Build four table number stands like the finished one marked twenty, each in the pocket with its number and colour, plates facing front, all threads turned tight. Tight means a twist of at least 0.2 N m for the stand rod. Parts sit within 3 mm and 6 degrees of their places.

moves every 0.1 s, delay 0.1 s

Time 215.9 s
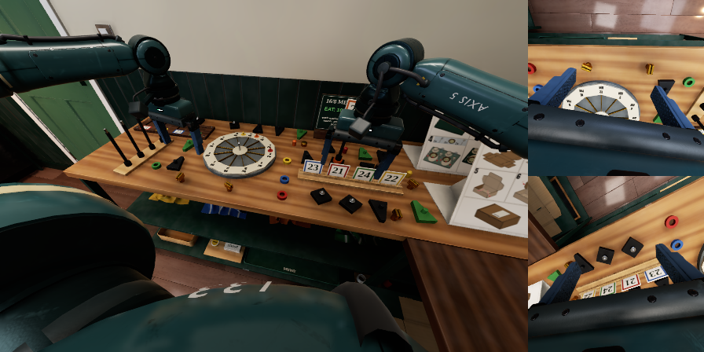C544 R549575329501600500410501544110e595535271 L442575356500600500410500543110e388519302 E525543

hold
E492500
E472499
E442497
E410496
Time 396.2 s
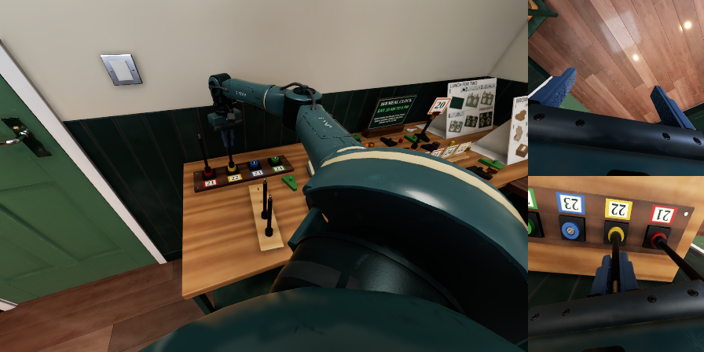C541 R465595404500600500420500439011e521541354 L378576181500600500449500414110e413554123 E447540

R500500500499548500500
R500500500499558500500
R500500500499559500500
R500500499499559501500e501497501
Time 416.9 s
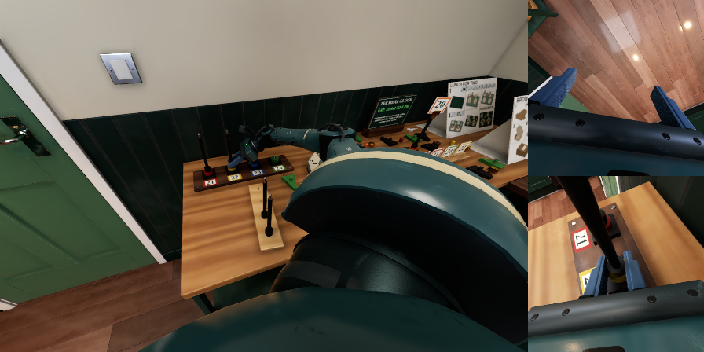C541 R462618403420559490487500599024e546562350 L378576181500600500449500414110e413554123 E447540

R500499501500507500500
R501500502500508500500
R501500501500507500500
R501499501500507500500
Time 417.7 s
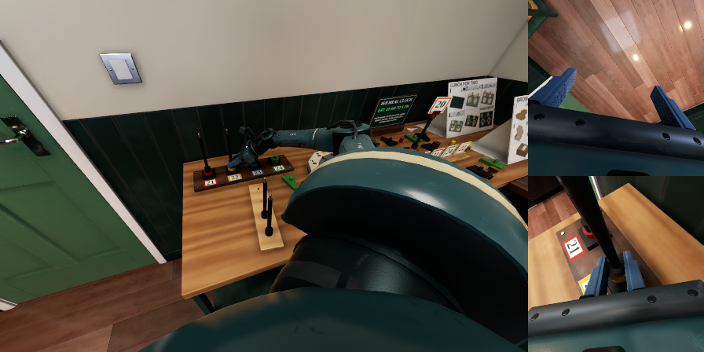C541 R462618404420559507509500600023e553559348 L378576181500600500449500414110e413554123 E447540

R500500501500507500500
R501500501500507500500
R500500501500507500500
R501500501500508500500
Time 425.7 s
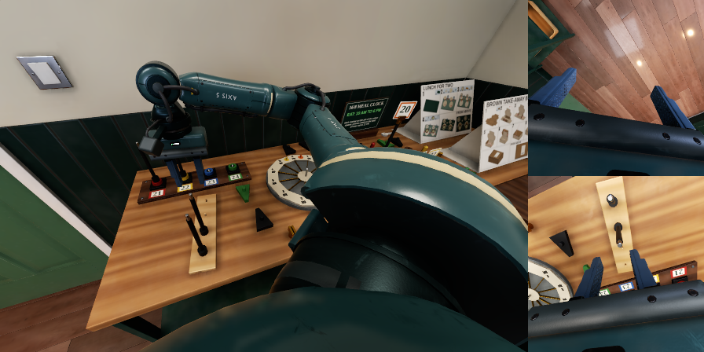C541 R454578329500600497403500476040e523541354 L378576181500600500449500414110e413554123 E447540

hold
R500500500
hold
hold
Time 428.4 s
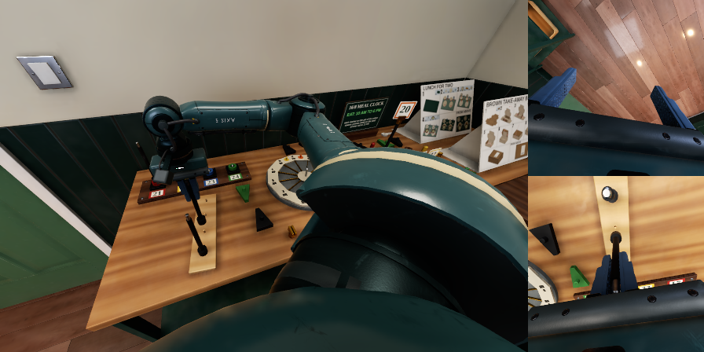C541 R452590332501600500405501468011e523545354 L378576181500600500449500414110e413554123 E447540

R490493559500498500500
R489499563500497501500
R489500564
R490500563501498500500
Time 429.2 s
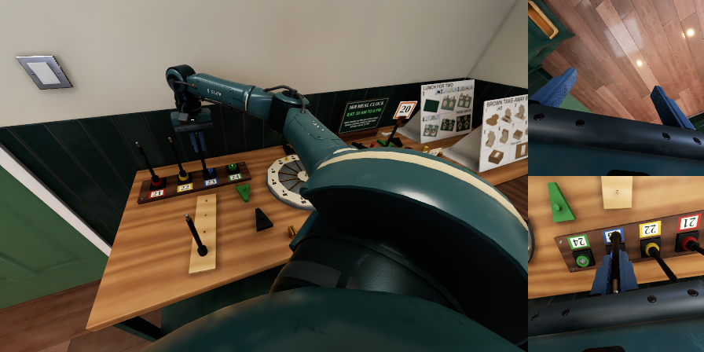C541 R444586384500600499407500463011e513542352 L378576181499600500449500414110e413554123 E447540

R494502535501499500500
R496501521
R498500509
R499500502
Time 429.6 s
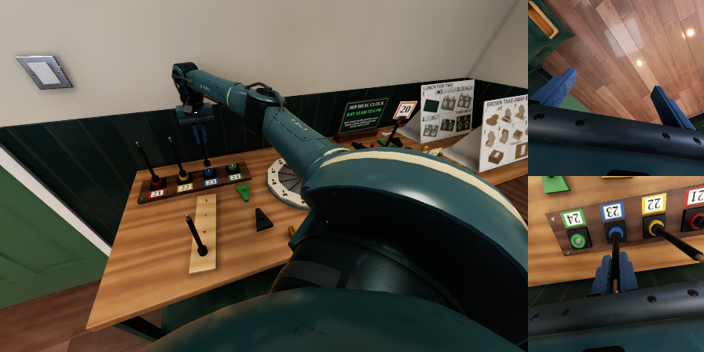C541 R442587397500600499408499462011e499540348 L378576181500600500449500414110e413554123 E447540

hold
hold
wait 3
R500501499
hold
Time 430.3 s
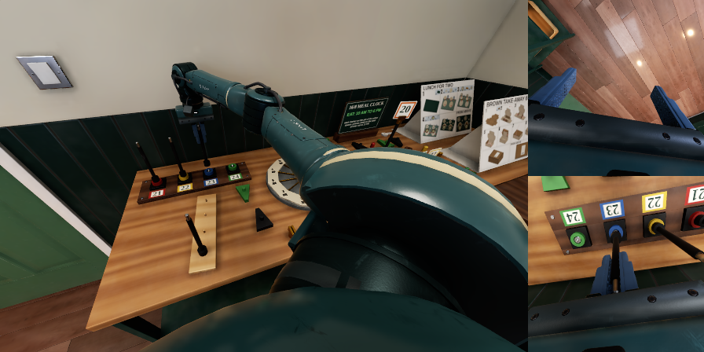C541 R442587397500600500408500462011e498540348 L378576181500600500449500414110e413554123 E447540

R500500500
hold
R499501500
R499508501
R500514502
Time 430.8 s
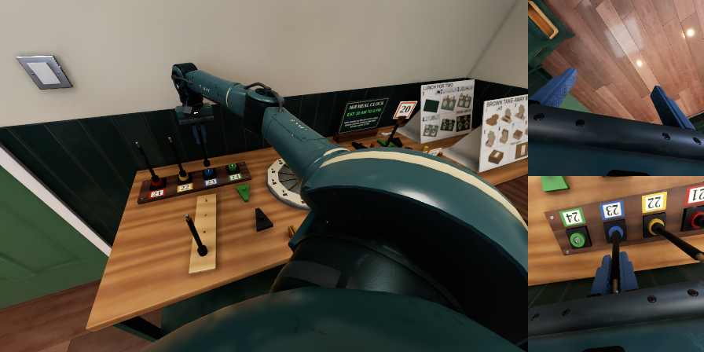C541 R442587397500600500408500462011e498540348 L378576181500600500449500414110e413554123 E447540

R500515501
R500511500
R500505500
hold
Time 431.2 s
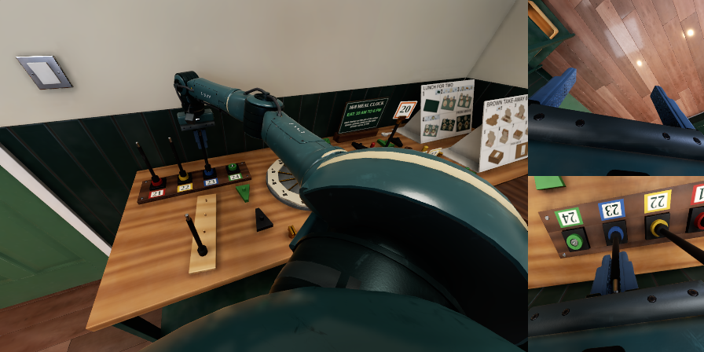C541 R442593397500600500408500462011e498543348 L378576181500600500449500414110e413554123 E447540

R500501500
hold
R500501500500505500500
R500501500500525500500
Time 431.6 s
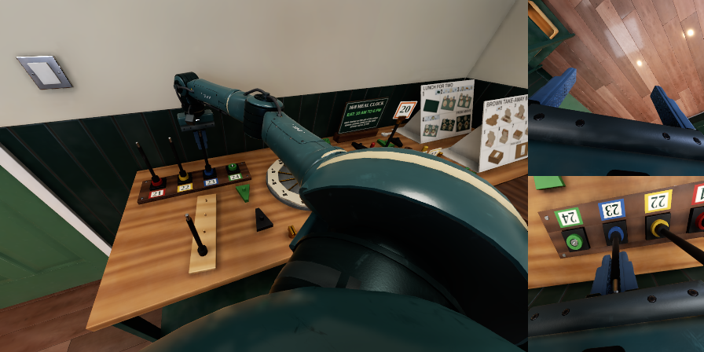C541 R442593397500600500408500462011e498543348 L378576181500600500449500414110e413554123 E447540

R500501500499546500500
R500501500499555500500
R500501500499556500500
R500501500499557500500
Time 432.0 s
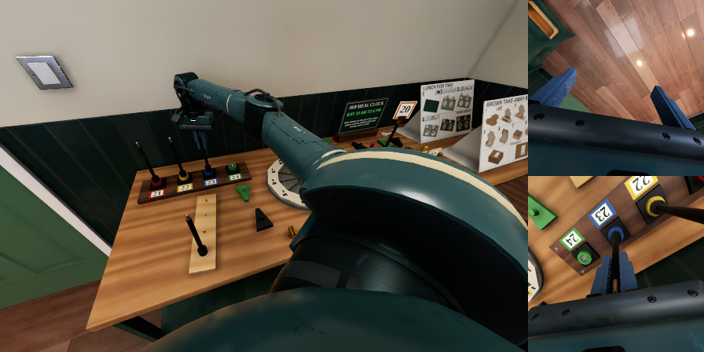C541 R442593397500600500402500518011e498543348 L378576181500600500449500414110e413554123 E447540

R500501500499557501500
R500501500499556501500
R500501500499556501500
R499501500499557500500
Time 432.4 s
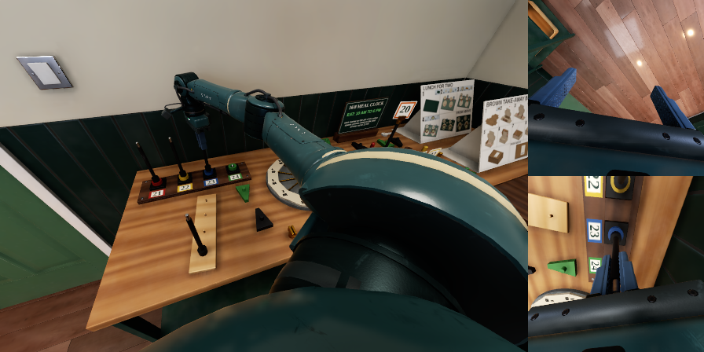C541 R442593397500600500449500586011e498543348 L378576181500600500449500414110e413554123 E447540

R499501501499556500500
R499501501499556501500
R499501501500557501500
R499501501500557501500
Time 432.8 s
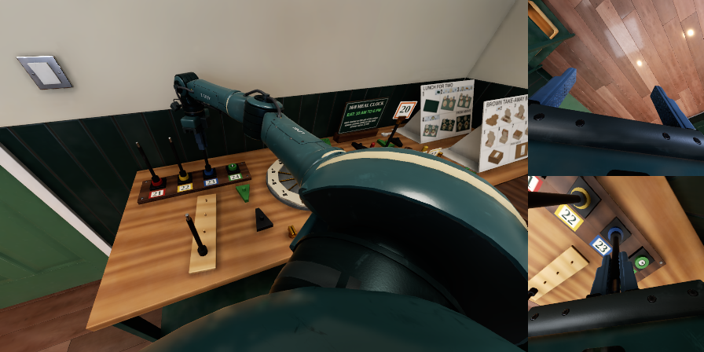C541 R442593397501600500531500595011e498543348 L378576181500600500449500414110e413554123 E447540

R499501501500556500500
R499501501500556500500
R500501501500557501500
R500501501500557501500
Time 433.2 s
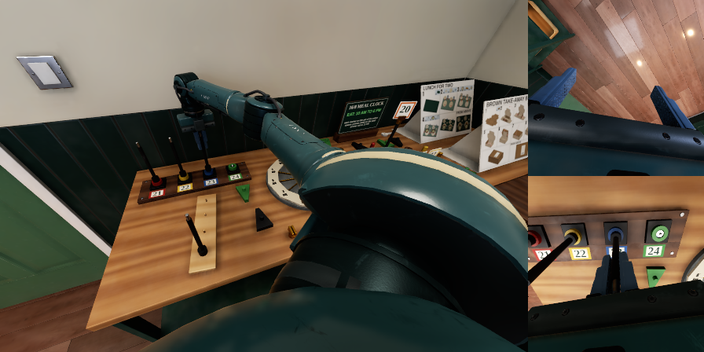C541 R442593397501600500592499539011e498544348 L378576181500600500449500414110e413554123 E447540

R500501502500557500500
R499501501500557500500
R500501501500557500500
R500501502500556500500
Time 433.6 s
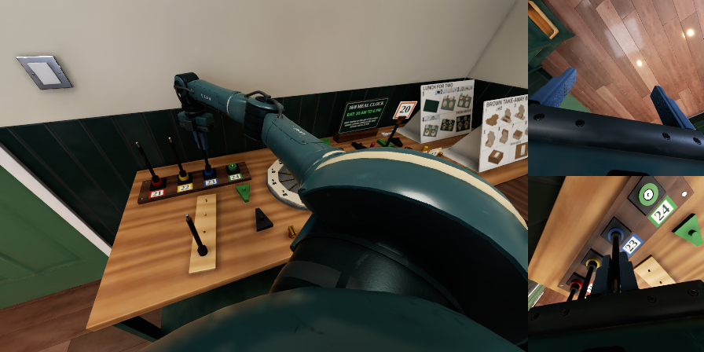C541 R442593397500600500590500456011e498544348 L378576181500600500449500414110e413554123 E447540

R500501501499557500500
R500501501500556500500
R500501501500556500500
R500501501499557500500
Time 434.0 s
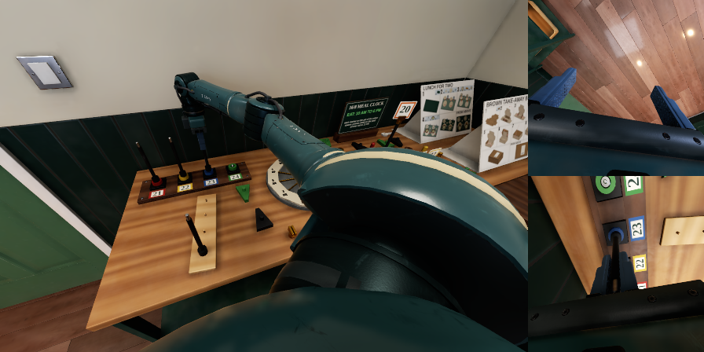C541 R442593397500600500526500403011e498544348 L378576181500600500449500414110e413554123 E447540

R500501501499551499500
R500501500500531500500
hold
hold
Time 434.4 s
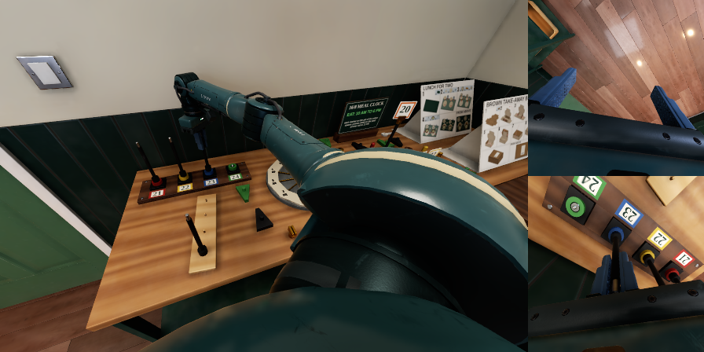C541 R442593397500600500459500409011e498545348 L378576181500600500449500414110e413554123 E447540

hold
R500502501500500500510
R500502501500500500508
R500501500
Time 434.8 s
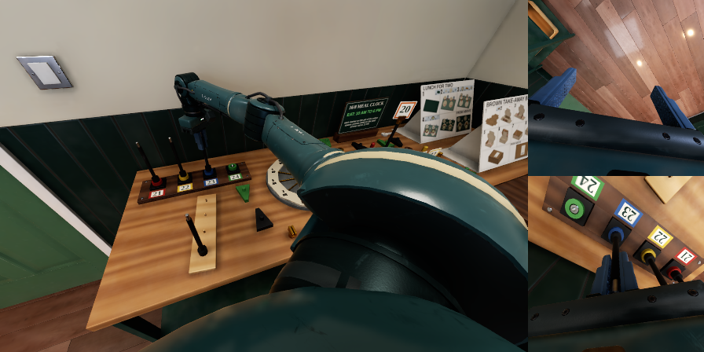C541 R442593397500600500457500410014e498545348 L378576181500600500449500414110e413554123 E447540

hold
R500499500500494500500
R500500500500473500500
R499500500500451500500
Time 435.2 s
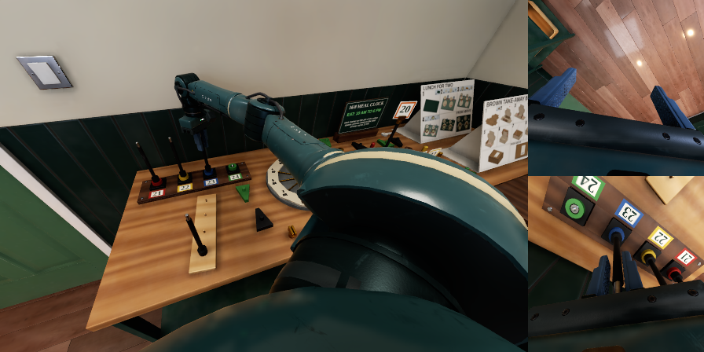C541 R442593397500600500460500408019e498545348 L378576181500600500449500414110e413554123 E447540

R499500500501442500500
R500500500501441500500
R501500500500441500500
R500500500500441501500
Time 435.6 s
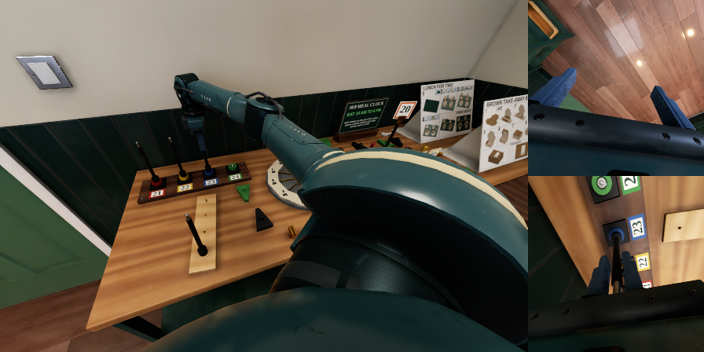C541 R442593397500600500539500408019e498544348 L378576181500600500449500414110e413554123 E447540

R499500500501441501500
R500500500501441500500
R500500500501440500500
R500500500501441500500
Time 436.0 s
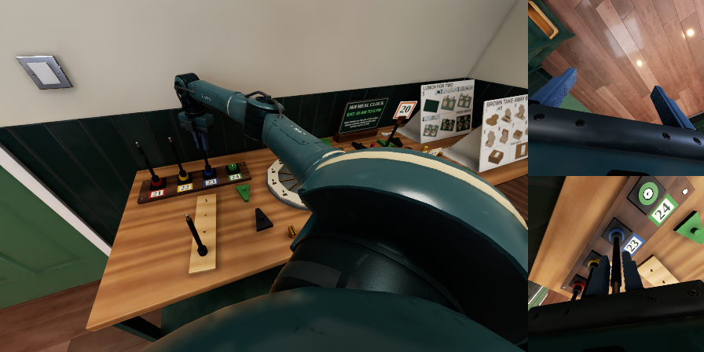C541 R442593397500600500596500473019e498544348 L378576181500600500449500414110e413554123 E447540

R501500500501441500500
R500500500500441501500
R500500500500440501500
R500499500501441500500
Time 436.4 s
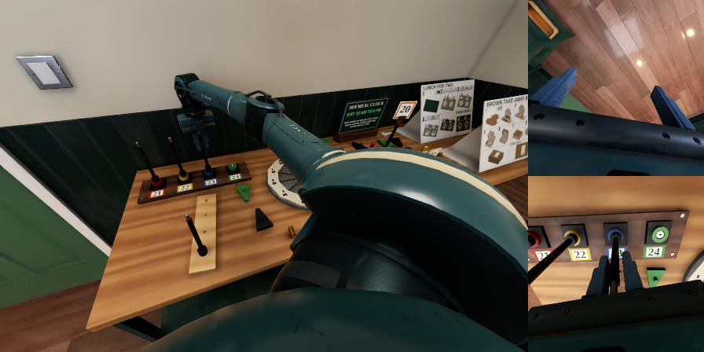C541 R442594397500600500581500558019e498544348 L378576181500600500449500414110e413554123 E447540

R500499501501440500500
R499500500501440500500
R500501500501441501500
R501500500500441501500
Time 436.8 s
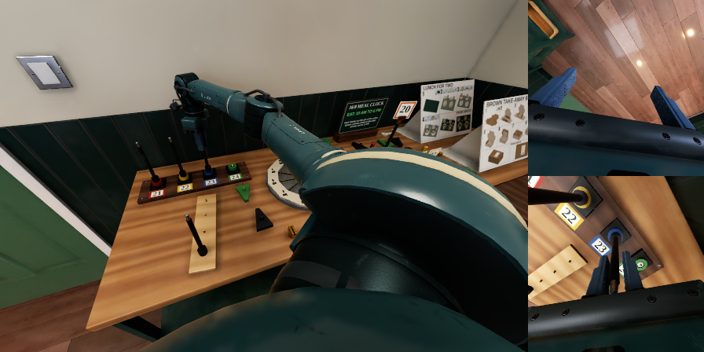C541 R442593397500600500505500600019e498543348 L378576181500600500449500414110e413554123 E447540

R500500500500441500500
R499500500501440500500
R500500500501440500500
R501500500501441500500
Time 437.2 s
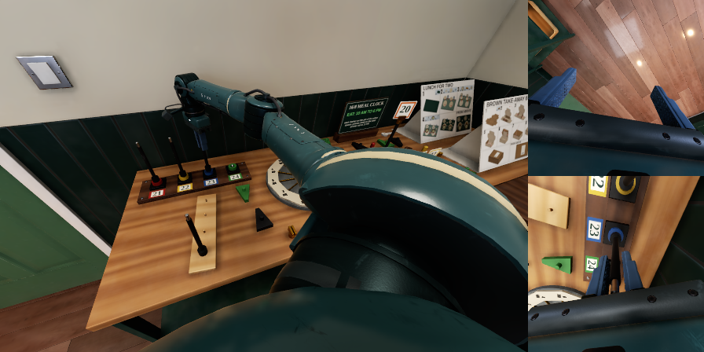C541 R442593397500600500425500566019e498543348 L378576181500600500449500414110e413554123 E447540

R500500500500440500500
R500500500500441500500
R499500500501440501500
R500500500501446501500
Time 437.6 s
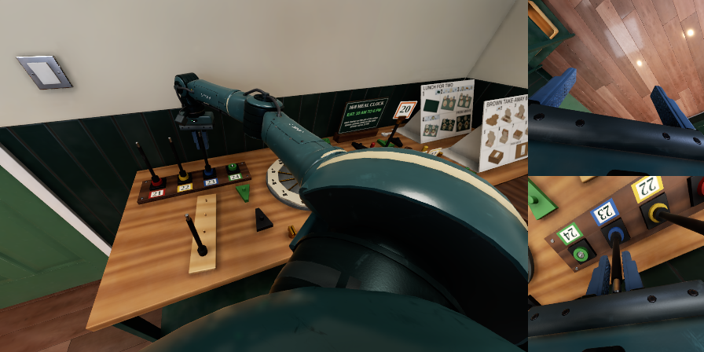C541 R442593397500600500401500483019e498543348 L378576181500600500449500414110e413554123 E447540

R501500500500468500500
R500500500
hold
R500500500500500500500
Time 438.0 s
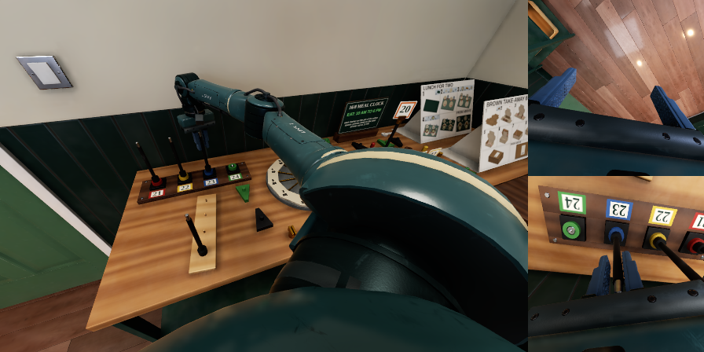C541 R442593397500600500422500437019e498543348 L378576181500600500449500414110e413554123 E447540

hold
R500500500500500500481
hold
hold
hold
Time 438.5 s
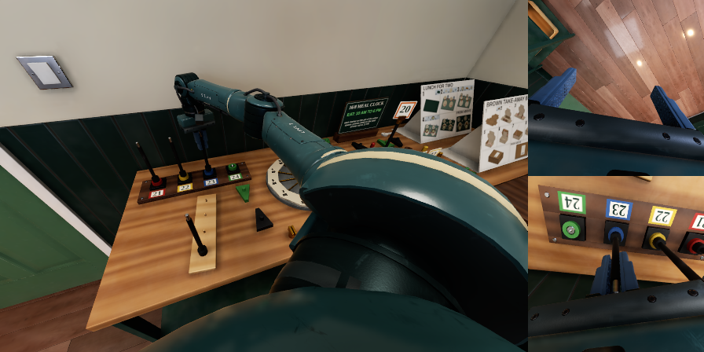C541 R442593397500600500423500437012e498543348 L378576181500600500449500414110e413554123 E447540

R500500500500506500500
R500500500500528500500
R500500500499549500500
R500500500499558500500
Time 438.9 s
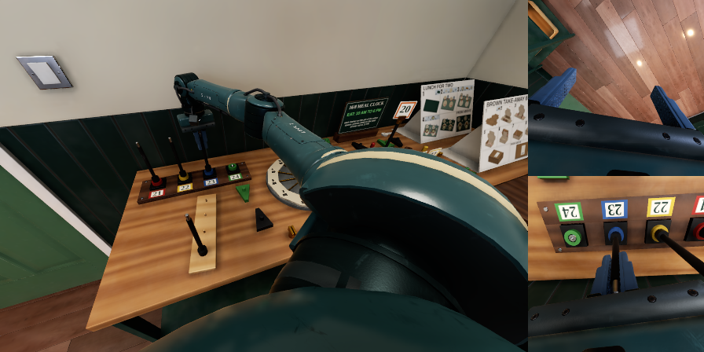C541 R442593397500600500408500461011e498543348 L378576181500600500449500414110e413554123 E447540

R499500499499559500500
R500500499499559500500
R500500500499559500500
R500500500499560500500
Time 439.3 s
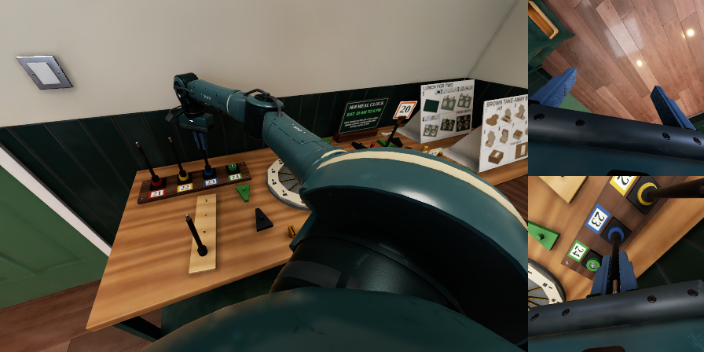C541 R442593397501600500412500547011e498543348 L378576181500600500449500414110e413554123 E447540

R499500500499560500500
R499500500499560501500
R499501499499559501500
R499501500499560501500
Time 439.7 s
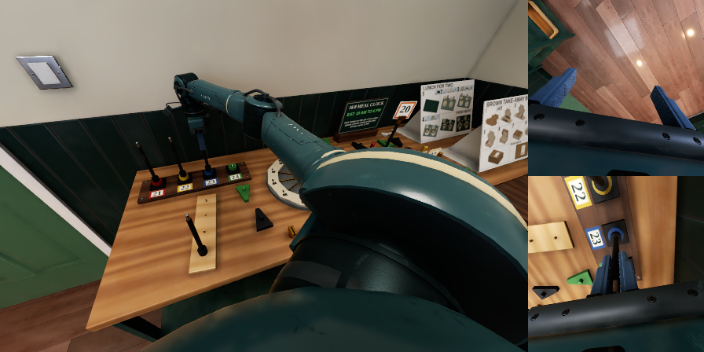C541 R442593397501600500482500598011e498543348 L378576181500600500449500414110e413554123 E447540

R499500500499559501500
R499500500499560501500
R499501500499560501500
R499501500499560501500
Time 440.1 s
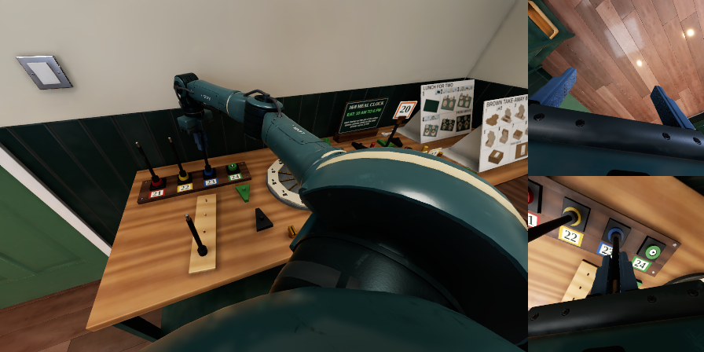C541 R442593397501600500565500576011e498543348 L378576181500600500449500414110e413554123 E447540

R499501501499560500500
R499501501499560500500
R500501500500559501500
R500501500500559501500
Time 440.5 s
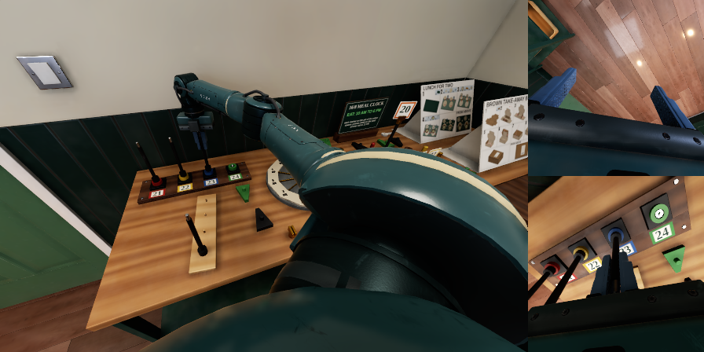C541 R442593397501600500600499496011e497544348 L378576181500600500449500414110e413554123 E447540

R500500501499560501500
R499501501499560500500
R499501500499559500500
R500501500499560500500
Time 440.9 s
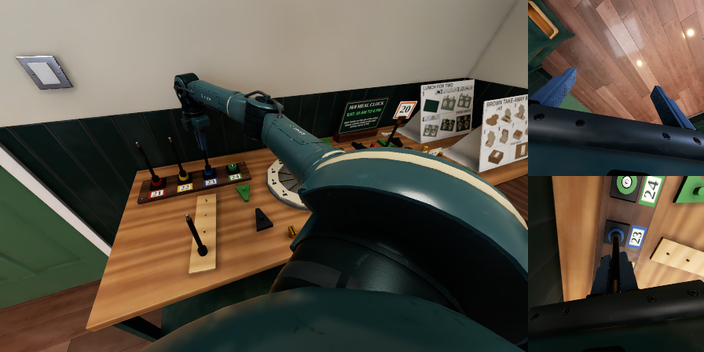C541 R441593397500600500559500419011e498544348 L378576181500600500449500414110e413554123 E447540

R500501501499560500500
R500501500499559500500
R500501500499554500500
R500501500499532500500
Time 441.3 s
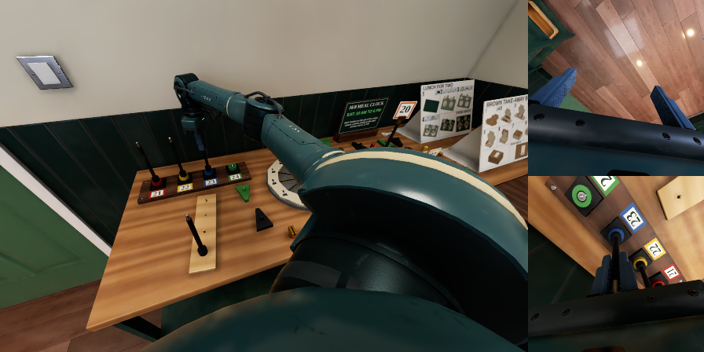C541 R442594397500600500475500403011e498544348 L378576181500600500449500414110e413554123 E447540

R500501500500511500500
hold
hold
R500500500500500501510
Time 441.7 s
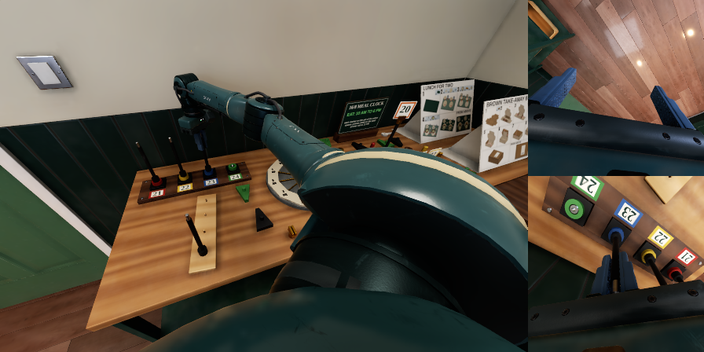C541 R441594397501600500457501410011e498544348 L378576181500600500449500414110e413554123 E447540

R500500500500500501508
hold
hold
R500500500500494500500
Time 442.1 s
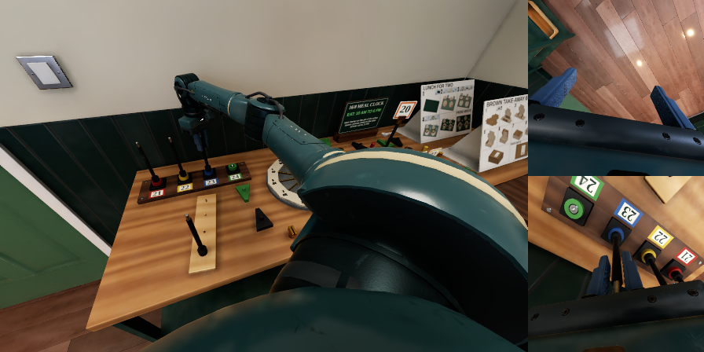C541 R441594397500600500457500410019e499545348 L378576181500600500449500414110e413554123 E447540

R500500500500472500500
R500500500500451500500
R500500500501443500500
R500500500501441500500
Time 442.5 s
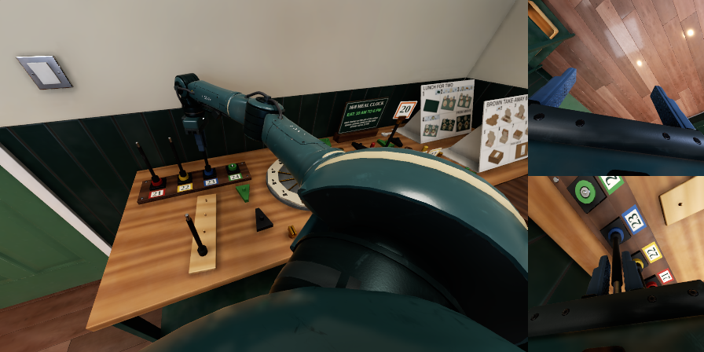C541 R442594397500600500506500400019e498544348 L378576181500600500449500414110e413554123 E447540

R500500501501441500500
R500500500501440500500
R500500500500441501500
R500500500500440501500
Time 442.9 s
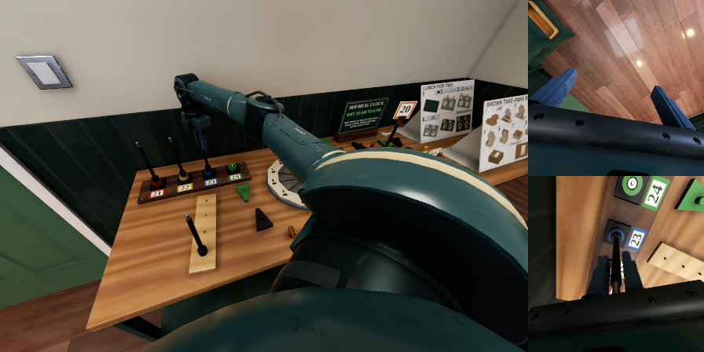C541 R442594397500600500582500442019e498544348 L378576181500600500449500414110e413554123 E447540

R499500500501440500500
R500499500501441500500
R500499500501441501500
R501500500501441501500
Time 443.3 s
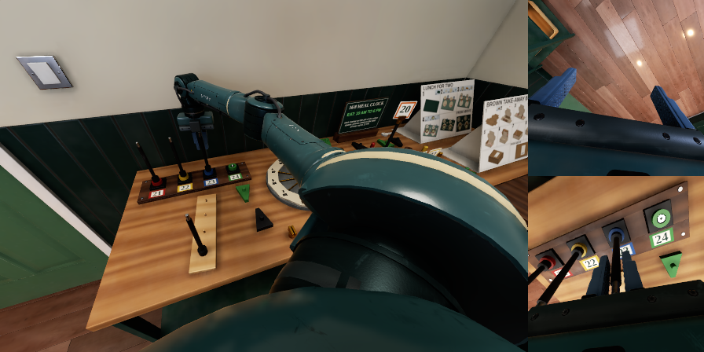C541 R441594397500600500596500528019e498544348 L378576181500600500449500414110e413554123 E447540

R500501500501441500500
R499500500501441500500
R499499500500441500500
R500500500500440500500
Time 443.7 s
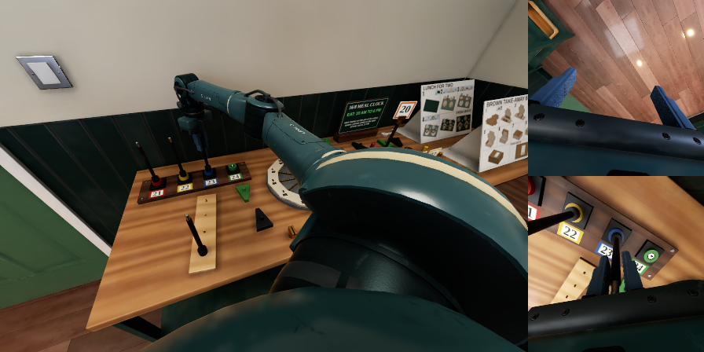C541 R441594397500600500538500592019e498543348 L378576181500600500449500414110e413554123 E447540

R500500500501440501500
R500500500501440501500
R501500500500441500500
R500500500500441500500
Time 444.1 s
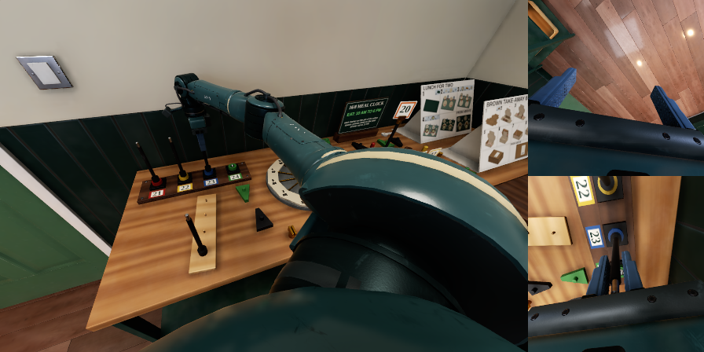C541 R441594397500600500451500587019e498543348 L378576181500600500449500414110e413554123 E447540

R500500500501441501500
R500500500501440501500
R500501501501441500500
R499500500501441500500
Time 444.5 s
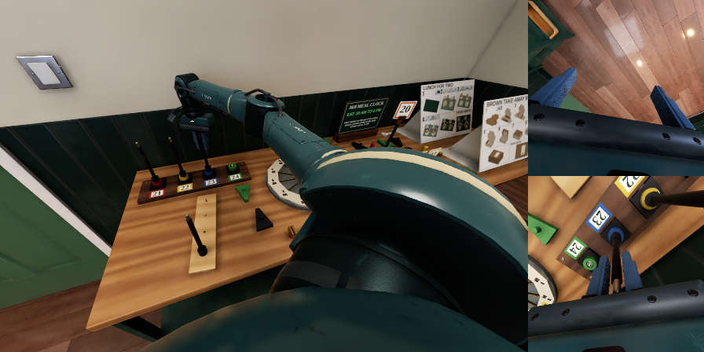C541 R442594397500600500401500516019e498543348 L378576181500600500449500414110e413554123 E447540

R500500500501441500500
R501500500500446500500
R500500500500468500500
hold
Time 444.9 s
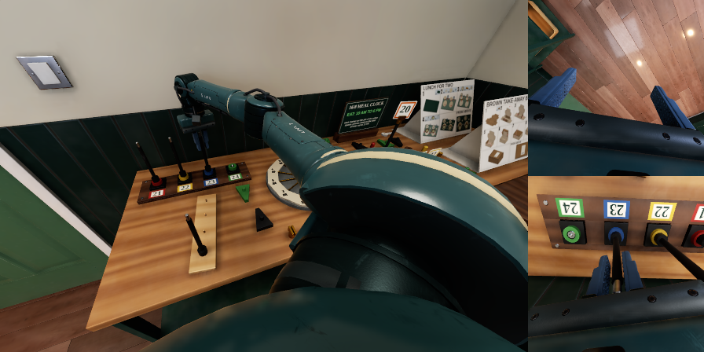C541 R442594397500600500420500440019e498543348 L378576181500600500449500414110e413554123 E447540

R500500500500499500500
hold
R500500500500500500481
hold
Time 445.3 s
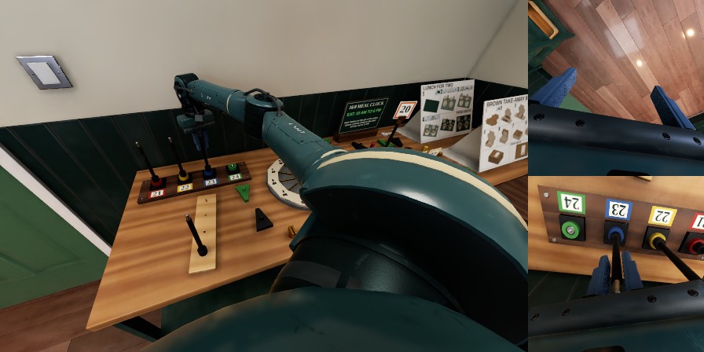C541 R441594397500600500422500437018e498543348 L378576181500600500449500414110e413554123 E447540

hold
hold
R500500500500506500500
R500500500499528500500
